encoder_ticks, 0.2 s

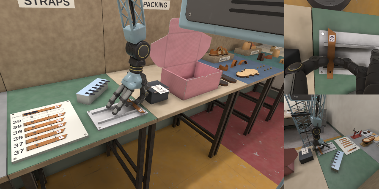R joints -9 73 -15 109 -81 -17 1, 583 -32 23, 1 5 -100, 10 99 5, 12, tips 0 -20 157, 30 118 163, 0 15 160, -30 119 162. Torso joints 785. Base. Camera 12 442 496, 64 -60 -49, -66 -75 5
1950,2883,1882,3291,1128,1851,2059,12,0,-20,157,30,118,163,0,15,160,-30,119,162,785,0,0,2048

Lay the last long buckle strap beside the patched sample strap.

1951,2884,1882,3291,1128,1851,2058,8,0,-20,157,30,117,163,0,12,159,-30,113,166,785,0,0,2048
